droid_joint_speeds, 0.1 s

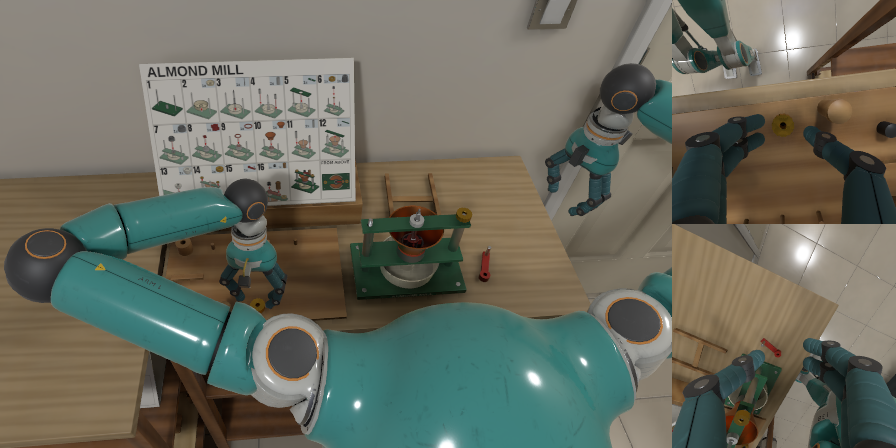R joints 120 97 -60 121 118 -105 -150, 393 -292 224, 0 0 -100, -90 -45 -1, 42, tips 0 -30 145, 12 29 147, -12 29 147. L joints 131 100 -106 136 -75 80 138, 330 296 52, -17 3 -98, 18 98 0, 42, tips 0 30 145, 12 -29 146, -12 -29 147. Torso joints 369. Base. Camera -191 207 890, 63 -8 -77, -9 -100 2

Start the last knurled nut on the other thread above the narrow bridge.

[0.04, 0.00, 0.02, -0.02, 0.02, -0.04, 0.01, 0.67, 0.000, 0.000, 0.000, 0.000, 0.000, 0.000, 0.000, 0.000, 0.000, 0.15, -0.05, -0.33, 0.01, -0.13, -0.17, 0.02, 0.66, 0.000, 0.000, 0.000, 0.000, 0.000, 0.000, 0.000, 0.000, 0.000, -0.014, 0.000, 0.000, 0.00]
